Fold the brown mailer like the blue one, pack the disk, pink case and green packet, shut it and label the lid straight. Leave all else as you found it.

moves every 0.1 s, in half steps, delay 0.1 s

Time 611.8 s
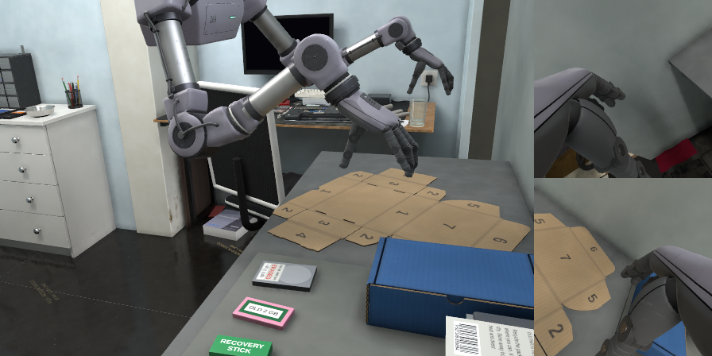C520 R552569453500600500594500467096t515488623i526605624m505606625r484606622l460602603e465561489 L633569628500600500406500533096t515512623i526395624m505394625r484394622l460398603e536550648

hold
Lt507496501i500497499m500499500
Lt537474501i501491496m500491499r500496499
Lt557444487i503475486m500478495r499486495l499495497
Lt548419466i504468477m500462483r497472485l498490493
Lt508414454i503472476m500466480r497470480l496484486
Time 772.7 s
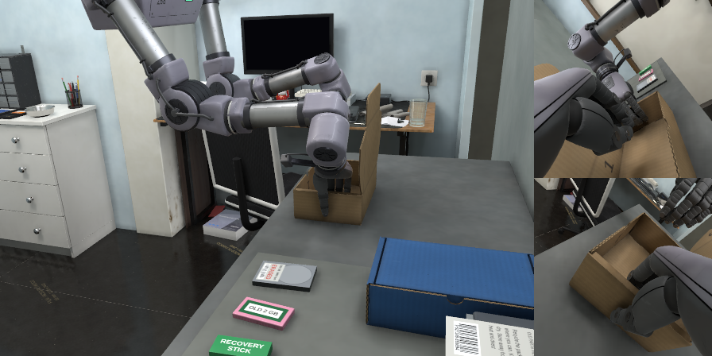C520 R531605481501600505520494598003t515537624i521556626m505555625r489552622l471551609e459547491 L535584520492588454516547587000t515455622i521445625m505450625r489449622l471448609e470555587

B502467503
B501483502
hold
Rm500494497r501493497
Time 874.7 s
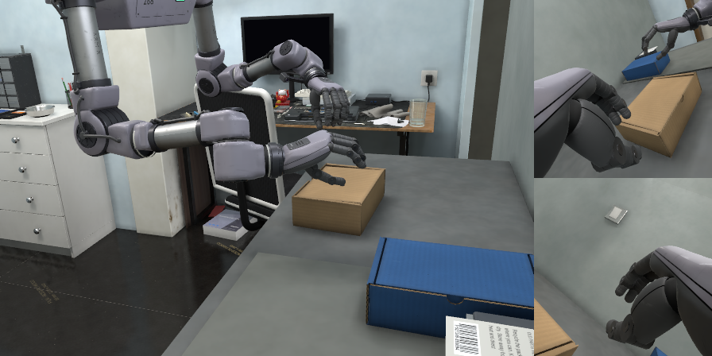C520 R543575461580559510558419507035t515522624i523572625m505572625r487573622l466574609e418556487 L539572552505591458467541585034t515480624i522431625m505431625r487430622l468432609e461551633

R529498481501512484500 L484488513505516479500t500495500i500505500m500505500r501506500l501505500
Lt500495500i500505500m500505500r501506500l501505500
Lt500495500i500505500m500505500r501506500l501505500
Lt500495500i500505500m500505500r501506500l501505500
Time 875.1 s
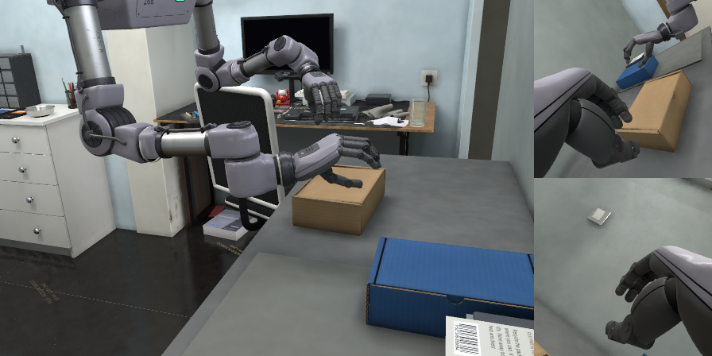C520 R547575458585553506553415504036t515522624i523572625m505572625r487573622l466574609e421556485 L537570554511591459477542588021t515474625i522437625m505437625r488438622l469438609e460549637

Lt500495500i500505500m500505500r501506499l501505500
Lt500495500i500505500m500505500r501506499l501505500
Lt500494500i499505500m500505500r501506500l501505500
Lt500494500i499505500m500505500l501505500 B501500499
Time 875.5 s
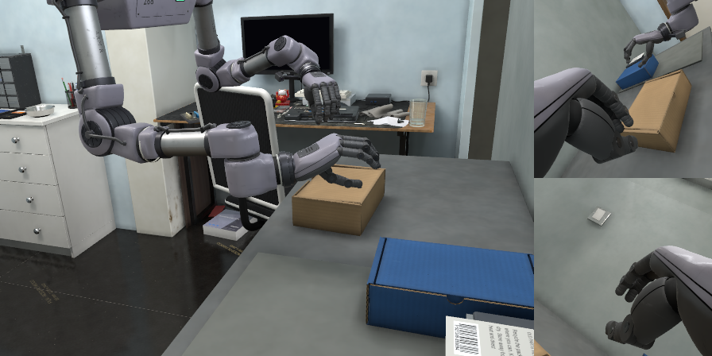C520 R547575458585553506553415504036t515522624i523572625m505572625r487573622l466574609e421556485 L537570554511591459477542588009t515467625i521444626m505444625r489445622l470445609e460549637

Lt500494500i499506500m500505500r500504500 B507498493
Lt500494500m500504500 B519496482
Lt500494500 B532493469
Lt500497499i500502499 B544491459
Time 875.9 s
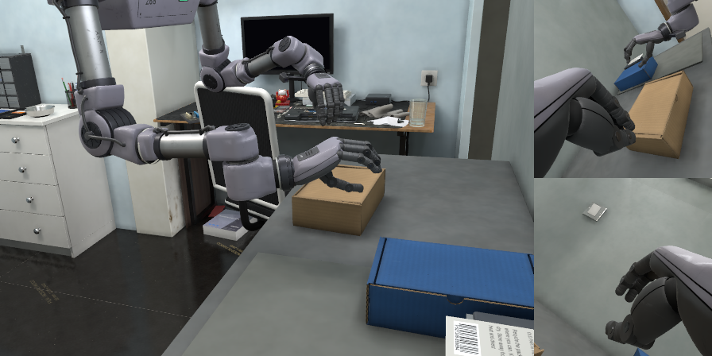C520 R548575448585553502553415501036t515522624i523572625m505572625r487573622l466574609e423556481 L543570544509591459481542589000t515460625i521448626m505449625r489449622l471448609e470549630

Lt501490497i500506498m500503499 B552489450
Lt501490496 B559487443
Lt500496499i500503499m500501500 B561486441
B563485440
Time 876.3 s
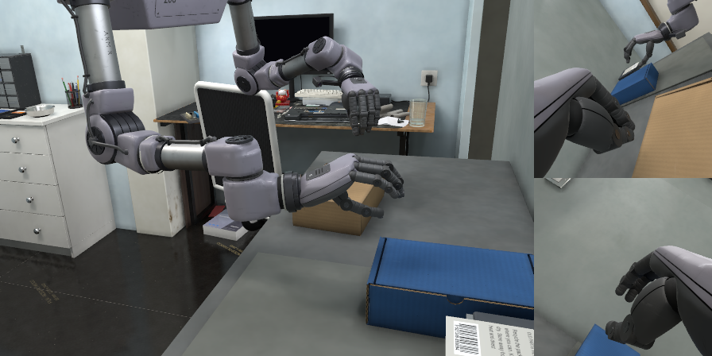C520 R548575414584553488552415492036t515522624i523572625m505572625r487573622l466574609e431556467 L559570510502591458496542591000t515458624i521449626m505450625r489449622l471448609e501549607

B561485442
Lt501497499 B557487445
B549489452
B539491462
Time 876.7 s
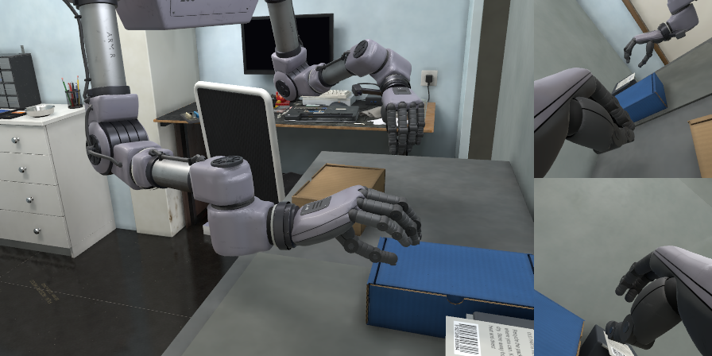C520 R544574380581553475550415484036t515522624i523572625m505572625r487573622l466574609e435556451 L569570473495591458511542590000t515459624i521449626m505450625r489449622l471448609e527549578

B528494473
Lt500496499 B514497486
hold
hold
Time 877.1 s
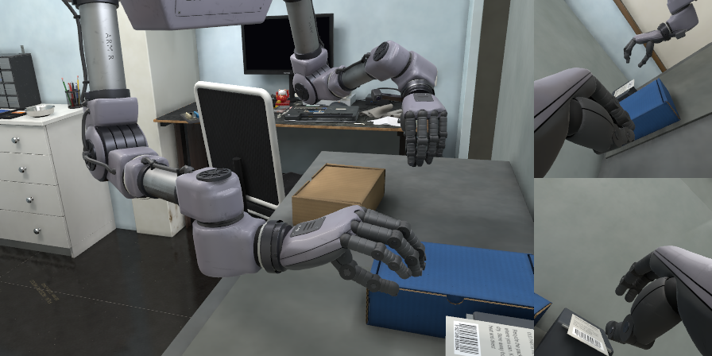C520 R540574370580553471550415482036t515522624i523572625m505572625r487573622l466574609e436556446 L571570461493591459515542589000t515459624i521449626m505450625r489449622l471448609e535549568

hold
Lt501497499
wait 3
Lt500496499
hold
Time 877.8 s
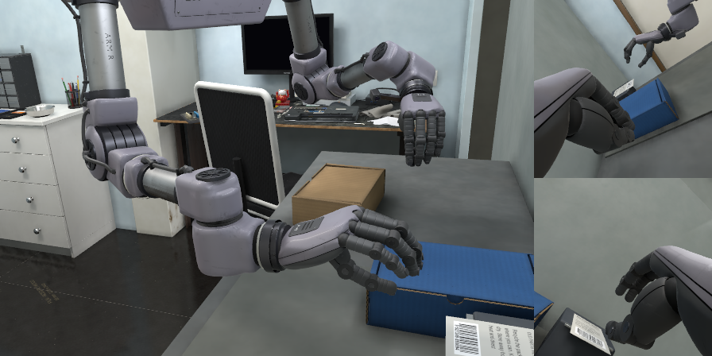C520 R540575370580553471550415482036t515522624i523572625m505572625r487573622l466574609e436556446 L571570461493591459515542589000t515459624i521449626m505450625r489449622l471448609e534549568

hold
hold
Lt501497499
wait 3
R523536482500498500500 Lt500496499
R547570464
R556574457500498500500
R551566464 Lt501497499
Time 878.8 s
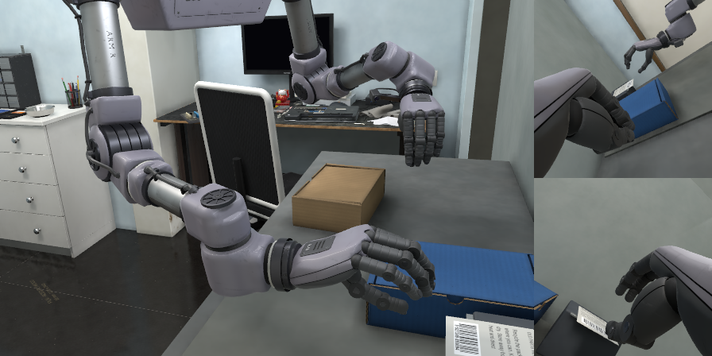C520 R548586364580553472549415482036t515522624i523572625m505572625r487573622l466574609e446552435 L571570461493591458515542589000t515459625i521449626m505450626r489449622l471448609e534549568

R543544475500498502500
R540522482
R538512486
R535508488 Lt500496499
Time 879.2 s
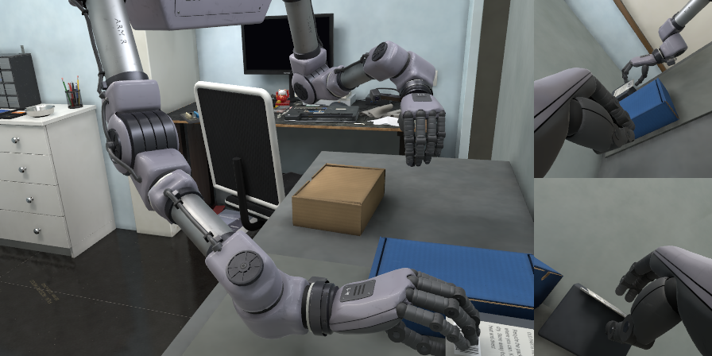C520 R556591360580553472550415483036t515522624i523572625m505572625r487573622l466574609e458544424 L571570461493591458515542589000t515459624i521449626m505450625r489449622l471448609e534549568

R523504492500500500500
hold
hold
Rt500501500m500499500r500498500l500499500 Lt501497499
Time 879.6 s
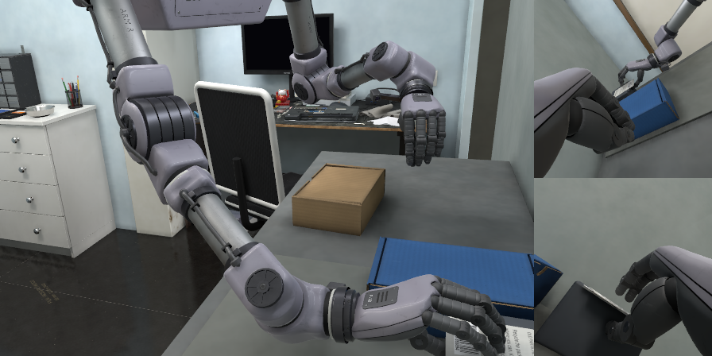C520 R560592359580553472550415483036t515522624i523572625m505572625r487573622l466574609e462540420 L571570461493591458515542589000t515459625i521449626m505450626r489449622l471448609e534549568

Rt500504500i500496500m500495500r500495500l501496500
Rt500504500r500494500l501495500
Rt500504500i500496500m500495500r501494500l501495500
Rt500499500i500496500m500495500r501494500l501495500
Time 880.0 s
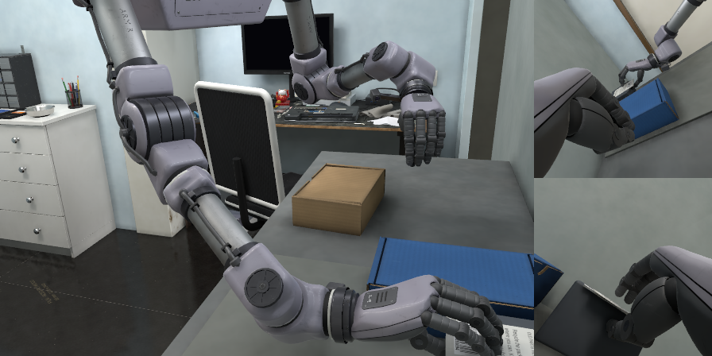C520 R560592359580553472550415483029t515525624i522569625m505568625r487567622l467569609e462540420 L571570461493591459515542589000t515459624i521449626m505450626r489449622l471448609e534549568

Ri500496500m500495500r501494500l501495500
Ri500496500m500495500r501494500l501495500
Ri500496500m500495500r501494500l501495500
Ri500496500m500495500r501494500l501495500
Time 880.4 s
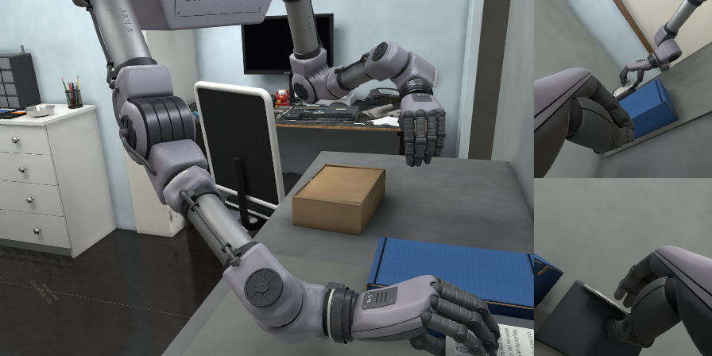C520 R560592359580553472550415483024t515524624i522564625m505562625r488560622l469563609e462540420 L571570461493591459515542589000t515459624i521449626m505450626r489449622l471448609e534549568

Ri500496500m500495500r501494500l501494500
Ri500496500m500495500r501494499l501494500
Ri500496500m500501500r500499499l501494500
Ri500496500
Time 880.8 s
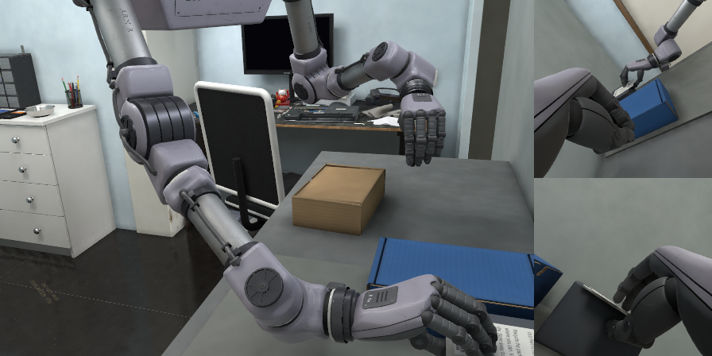C520 R560592359580553472550415483020t515523624i521559625m505557626r489554622l470556610e462540420 L571570461493591459515542589000t515459624i521449626m505450626r489449622l471448609e534549568

Ri500496500
Rt500507499i500498499m500497499r500498499
Rt500510499i500497499m500496499
Ri500496499m500496499
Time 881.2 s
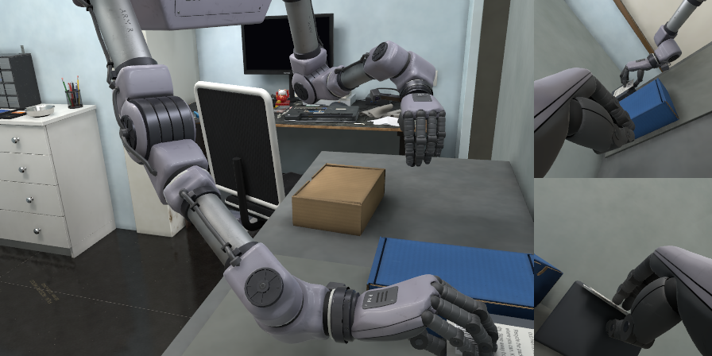C520 R560592359580553472550415483016t515526624i521557625m505558625r489555622l471553610e462540420 L571570461493591459515542589000t515459624i521449626m505450626r489449622l471448609e534549568

Rt501506499i500495499m500495499l500499500
Rt501506499i499494498m500494498l500498500
hold
hold
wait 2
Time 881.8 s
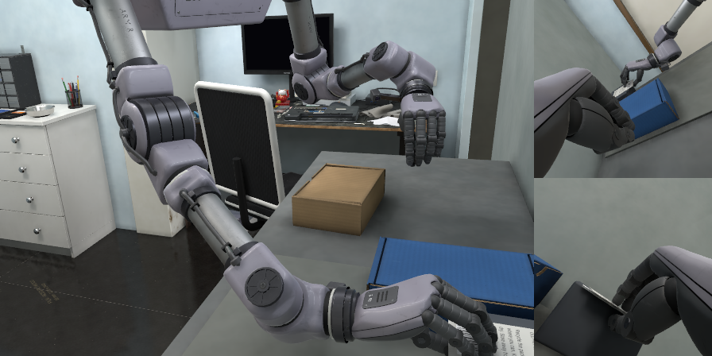C520 R560592359580553472550415483011t515531624i521556625m505557626r489554621l471551610e462540420 L571570461493591459515542589000t515459624i521449626m505450626r489449622l471448609e534549568

Rt500504499
hold
hold
Rm500494498
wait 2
Rt500501500
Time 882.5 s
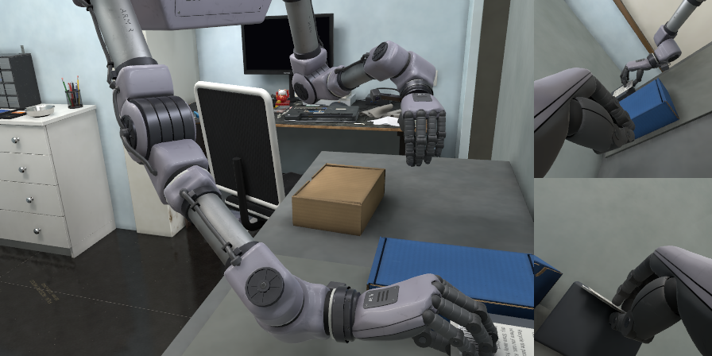C520 R560592359580553472550415483008t515533623i521555625m505556626r489554621l471551610e462540420 L571570461493591458515542589000t515459624i521449626m505450626r489449622l471448609e534549568

Rt500502499i500497499m500496498
hold
hold
Rt500501500
hold
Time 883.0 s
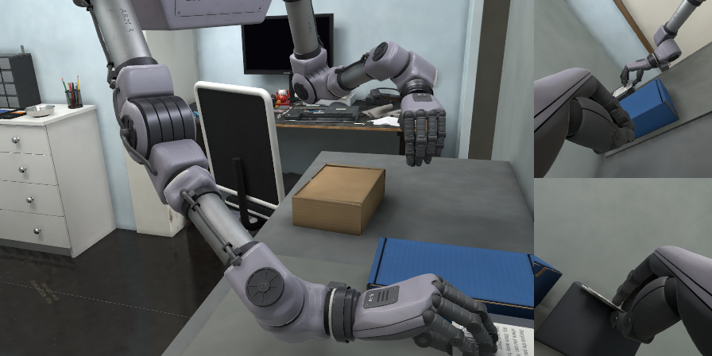C520 R560592359580552472550415483006t515534623i521555625m505556626r489554621l471551610e462540420 L571570461493591458515542589000t515459624i521449626m505450626r489449622l471448609e534549568

hold
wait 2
R498496500
R496486503
R494476503t500504499i500496499l500499500
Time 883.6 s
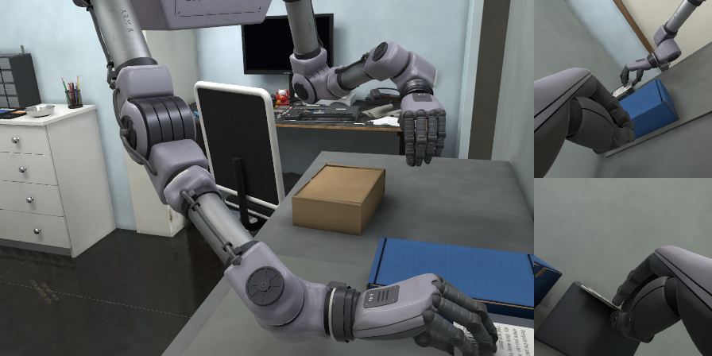C520 R560591359580553472550415483005t515534623i521554625m505554625r489554621l471551610e461542422 L571570461493591459515542589000t515459624i521449626m505450626r489449622l471448609e534549568

R492466503t501506499i500496500m500497500
R490460504t501504499i500498500m500498500l500499500
R485460506t500502500i500498500m500498500l500502500
R479454507t500504499i500497499m500498499l500498500
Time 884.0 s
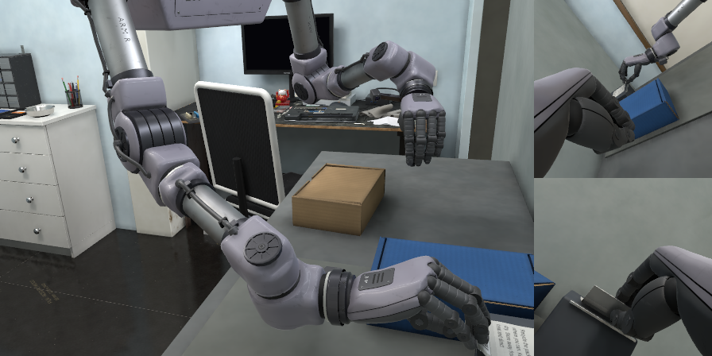C520 R558584360580553472550415483000t516537623i521550624m505551624r489554621l471550610e455548430 L571570461493591459515542589000t515459624i521449626m505450626r489449622l471448609e535549568

R477446508t500504499i500497499m500498500
R471438511t501506499i500496499m500497500
R465430512t501507498m500497499
R460424514t501508497i500494498m500496498
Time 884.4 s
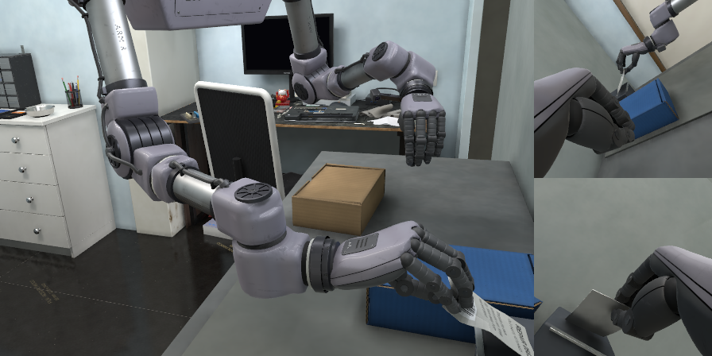C520 R552572361580553472550415483000t515538623i521550625m505549625r489554621l472548610e448552438 L571570461493591459515542589000t515459624i521449626m505450626r489449622l471448609e535549568

R460424514t501510497i499493498
R475452510t501511496i499493497r500499500
Rt501512496i499492497m500496499
Rt501514495i499491496m500495498
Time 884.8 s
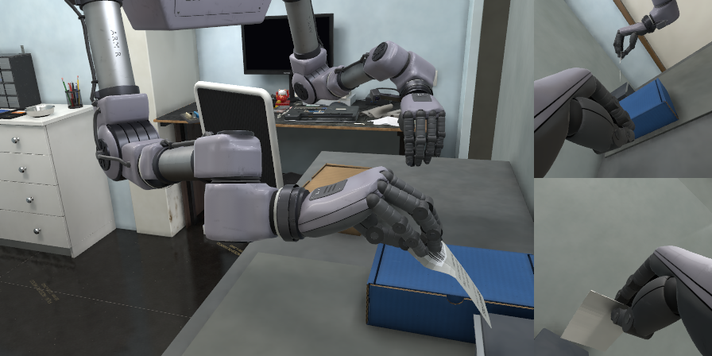C520 R545560364580553472550415483000t515538623i521549625m505549625r489553621l472548610e443554443 L571570461493591459515542589000t515459624i521449626m505450626r489449622l471448609e535549568

Rt502515495r500499500
Rt502516494i499490496m500494497
Rr500499499
Ri499489495r500499499
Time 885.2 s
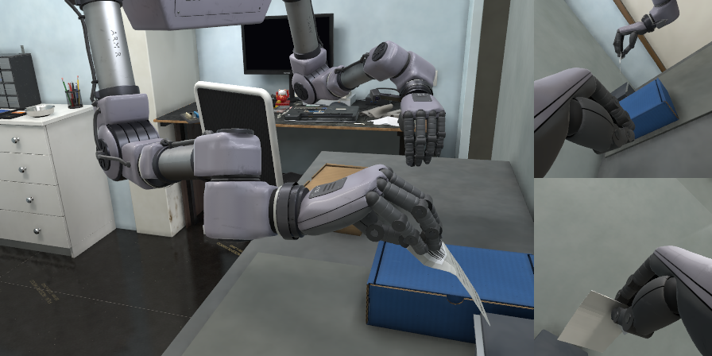C520 R546560364580553472550415483000t515539623i521549625m505548625r489552621l472548610e444554442 L571570461493591459515542589000t515459624i521449626m505450626r489449622l471448609e534549568

Rr500499500
hold
hold
hold
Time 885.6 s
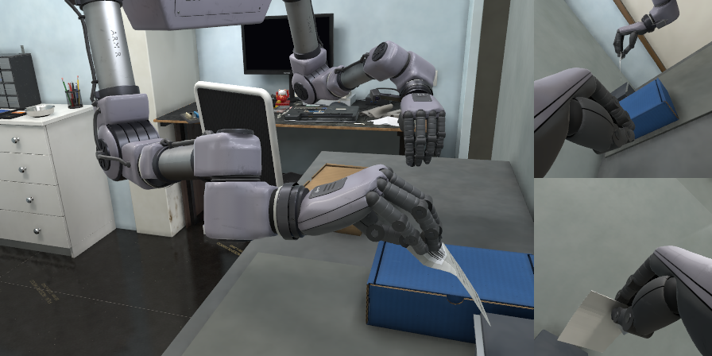C520 R546560364580553472550415483000t515539623i521548625m505548625r489551621l472548610e444554442 L571570461493591459515542589000t515459624i521449626m505450626r489449622l471448609e534549568

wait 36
R496500541500480500500
R495500582500462500500
R492502601500454500500t503517493i499489495m500493496r500499500
R494502602500452500500t503520492i499487495m500492496
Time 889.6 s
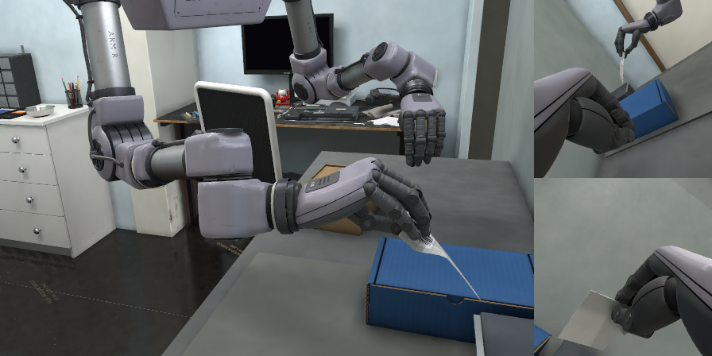C520 R545560378584553490553415494000t515539623i521549625m505548625r489551621l472548610e439555444 L571570461493591459515542589000t515459624i521449626m505450626r489449622l471448609e534549568

R496502600500452500500t504522491i499486494m500491496r500498499
R496500600500452500500t504523490i499485493
R496502602502450500500t504524489i499483492m500491495
R496502602502450500500m500492496
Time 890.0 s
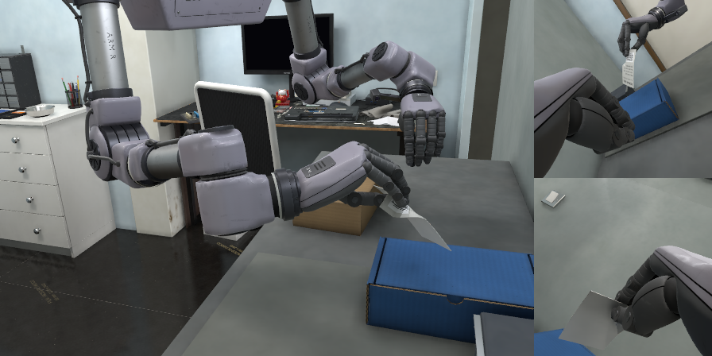C520 R544560401583553519552415512000t516540623i521549625m505546625r489549620l472548610e439556446 L571570461493591459515542589000t515459624i521449626m505450626r489449622l471448609e534549568

R498502602500452500500
R499502593500456500500
R500500563500470500500
hold
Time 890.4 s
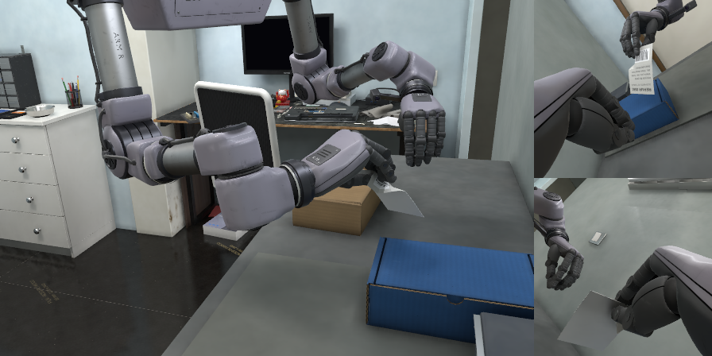C520 R543561420574553541546415526000t516540623i521549625m505546625r489549620l472548610e444556451 L571570462493591459515542589000t515459624i521449626m505450626r489449622l471448609e534549568

Rt503520491i499484493m500494496
Rt502516494i499487494m500495497r500501501
hold
Ri499488495
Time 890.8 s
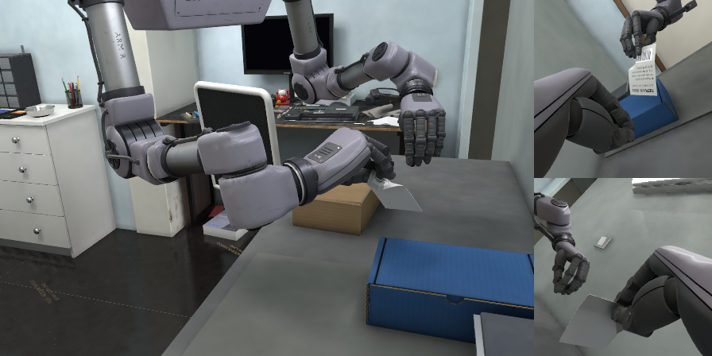C520 R543561420574553542546415527000t516539624i520547624m505546625r489550621l472548610e445556450 L571570461493591459515542589000t515459624i521449626m505450626r489449622l471448609e534549568

R500500502i499490496r500499500
hold
hold
hold
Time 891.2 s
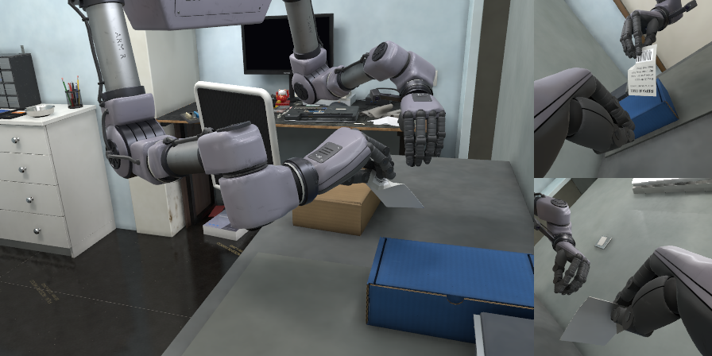C520 R543561420574553542546415527000t516539624i520548625m505546625r489549621l472548610e445556451 L571570461493591459515542589000t515459624i521449626m505450626r489449622l471448609e534549568

hold
hold
hold
B497500503
B488500514
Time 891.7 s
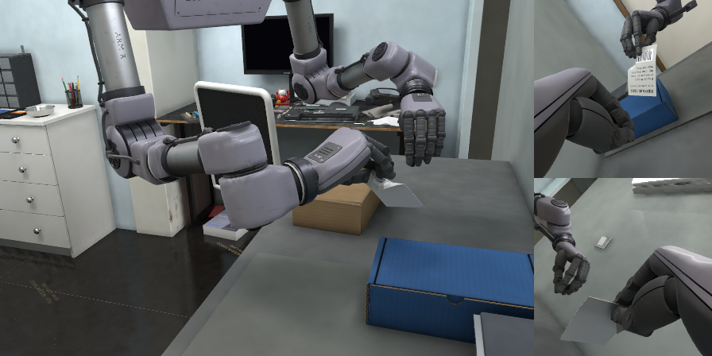C520 R543561420574553542546415527000t516539624i520548625m505546625r489549621l472548610e445556451 L571570461493591459515542589000t515459624i521449626m505450626r489449622l471448609e534549569

R498502502 B474500529
B460500544
B449499557
B443499565
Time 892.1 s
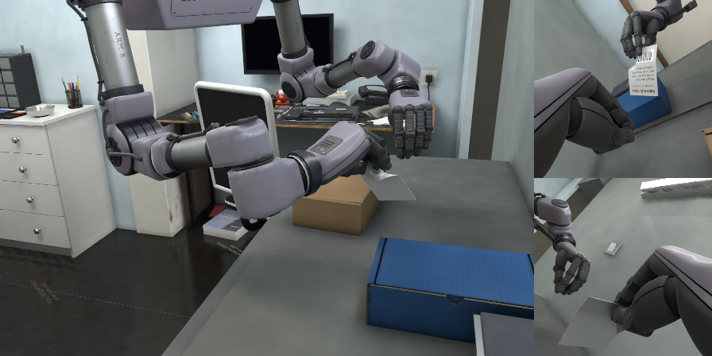C520 R543561437569553549543415531000t515539624i520548625m505546625r489549621l472548610e441556460 L566570481497591458506542591000t515459624i521449626m505450626r489449622l471448609e516549587

B439498569
B439498569
B442498566
B450499557
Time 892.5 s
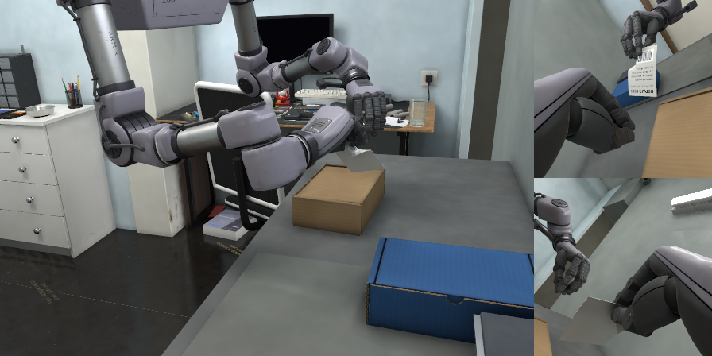C520 R538561472558553562536415539000t515539624i520548625m505546625r489549621l472548610e433556473 L551570520506591458488542590000t515459624i521449626m505450626r489449622l471448609e481549614

Lt500496499 B463499543
R505496495500498500500 B476500529
B489500514
Lt501497499
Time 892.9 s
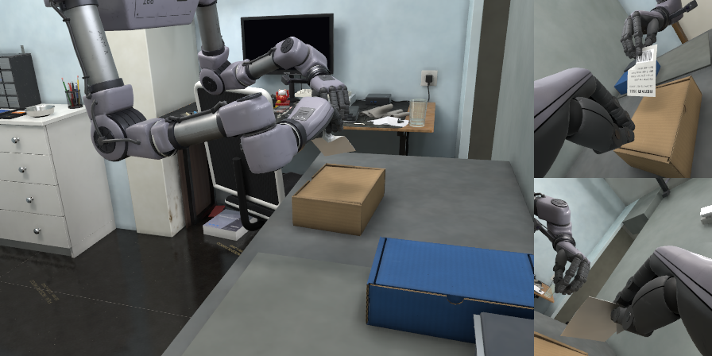C520 R531561491549553569531415543000t516539624i520548625m505546625r489549621l472548610e429556478 L539570540511591459477542588000t515459625i521449626m505450626r489449622l471448609e462549623

Rt502518493m500496498r500499500
hold
hold
Lt500496499
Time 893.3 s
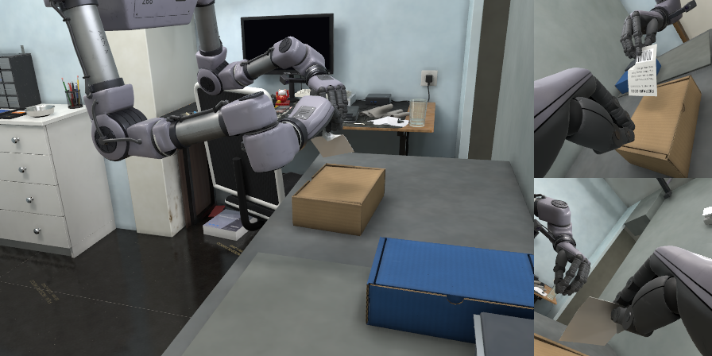C520 R532561491549553569531415543000t515539624i520548625m505546625r489548621l472548610e430556478 L540570540511591459477542588000t515459624i521449626m505450626r489449622l471448609e463549622

hold
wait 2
Lt501497499
hold
hold
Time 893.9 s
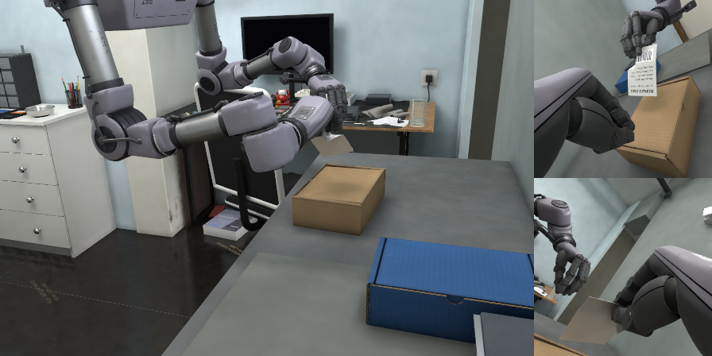C520 R532561491549553569531415543000t515539624i520548625m505546625r489548621l472548610e430556478 L540570540511591459477542588000t515459624i521449626m505450626r489449622l471448609e463549622

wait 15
Ri499490496m500495497r500499500
hold
hold
hold
hold
hold
hold
hold
hold
hold
hold
R530522522500490500500t503519492r500499500 L513506494498514500500
R558544544500478500500 L526512488496526499500
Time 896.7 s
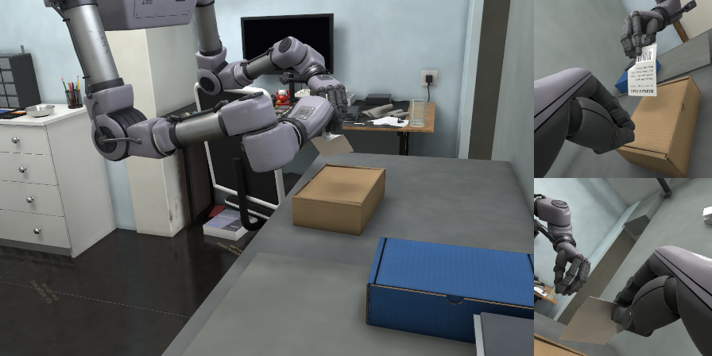C520 R533563492547553570530415544000t515539624i520548625m505546625r489547621l472548610e433555479 L540571539509591458481542588000t515459624i521449626m505450626r489449622l471448609e465549622

R571548550500476500500t503520492m500494497 L539510488495532497500
R553548540498480500500t503522490i499488495m500493496r500499499 L534512486496532499500
R526548522498488500500t504525489i499487494r500498499 L532514487496532499500
R509544505t504526487i499486493m500492495 L534512486496532499500
